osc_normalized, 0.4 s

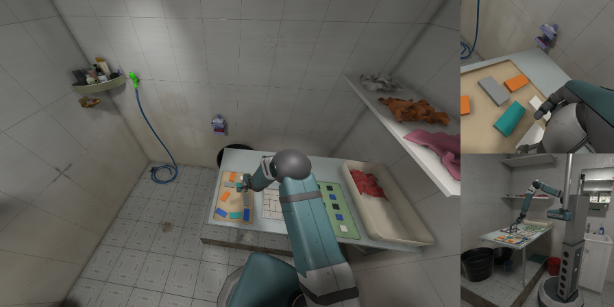R 479 381 933, -7 5 -100, 83 55 -3, 29, tips 15 16 124, 15 77 125, 6 44 74. Base. Camera 8 213 1790, 58 34 -74, 50 -86 0

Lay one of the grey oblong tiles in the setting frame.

[-0.030, 0.513, -0.138, 0.069, -0.004, 0.097, 0.41, 0.000, 0.000, 0.000, 0.000, 0.000, 0.000, 0.000, 0.000, 0.000, 0.000, 0.000, 0.000]
